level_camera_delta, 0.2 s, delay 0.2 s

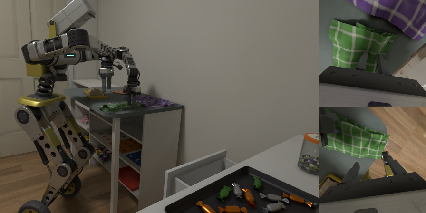R -300 213 1281, 0 100 0, -9 0 -100, 80. L -161 324 1380, 0 100 0, 83 0 -56, 28. Base. Camera 1142, 2 23 97, 100 -7 0

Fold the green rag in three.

L500505500500500500500 B500500500
